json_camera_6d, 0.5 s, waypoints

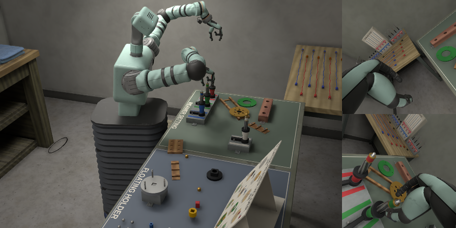R 199 -162 2108, 4 87 49, 100 -5 2, 20, tips 14 16 104, 13 61 105, 6 37 58. L 264 -441 2296, 3 87 49, -100 -1 8, 19, tips 13 -17 105, 13 -62 105, 5 -36 62. Base. Camera 1952, -3 -87 -49
{"right": {"position": [0.199, -0.162, 2.108], "rotation": [-0.042, -0.485, 0.873, 0.999, -0.051, 0.019], "gripper": 0.020, "thumb": [0.014, 0.016, 0.104], "index": [0.013, 0.061, 0.105], "middle": [0.006, 0.037, 0.058]}, "left": {"position": [0.264, -0.441, 2.296], "rotation": [-0.079, 0.486, -0.870, -0.996, -0.010, 0.085], "gripper": 0.019, "thumb": [0.013, -0.017, 0.105], "index": [0.013, -0.062, 0.105], "middle": [0.005, -0.036, 0.062]}, "base": [0.000, 0.000, 0.000]}

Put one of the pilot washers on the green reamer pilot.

{"right": {"position": [0.199, -0.181, 2.097], "rotation": [-0.042, -0.485, 0.873, 0.999, -0.051, 0.019], "gripper": 0.020, "thumb": [0.013, 0.017, 0.104], "index": [0.013, 0.061, 0.105], "middle": [0.005, 0.037, 0.062]}, "left": {"position": [0.264, -0.440, 2.295], "rotation": [-0.079, 0.487, -0.870, -0.996, -0.010, 0.085], "gripper": 0.019, "thumb": [0.013, -0.017, 0.105], "index": [0.013, -0.062, 0.105], "middle": [0.005, -0.036, 0.062]}, "base": [0.000, 0.000, 0.000]}
